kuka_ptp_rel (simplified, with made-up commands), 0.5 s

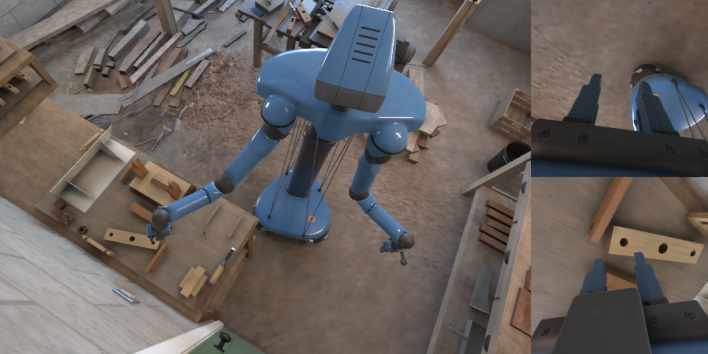R joints 40 43 65 -3 -88 -69, 582 -649 973, 23 -26 -94, 44 -83 34, 38. L joints 50 2 99 0 -101 144, 318 501 797, 1 0 -100, 24 -97 0, 45. Torso joints 692. Base. Camera 777 -150 2443, -39 -5 -92, -24 97 5

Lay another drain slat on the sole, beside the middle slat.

R: PTP_REL {A1 0.32, A2 -0.37, A3 0.93, A4 0.28, A5 -0.42, A6 -0.27}
L: PTP_REL {A1 0.28, A2 -0.42, A3 0.80, A4 0.12, A5 -0.19, A6 -0.26}
SET_base({forward 64.3, left 21.0, turn_left -0.14})
